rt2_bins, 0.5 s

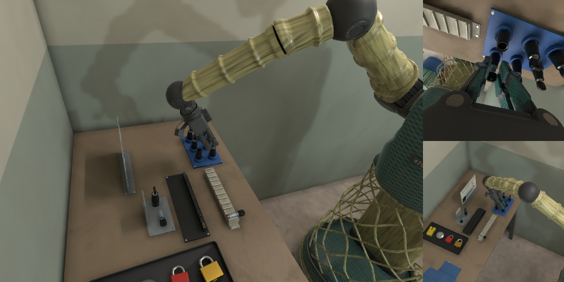R 734 -416 88, -48 6 -87, -10 -100 -2, 19. Base. Camera 1097 240 676, -39 -69 -61, -90 43 9

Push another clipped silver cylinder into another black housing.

0 128 128 119 128 128 128 254 128 128 128
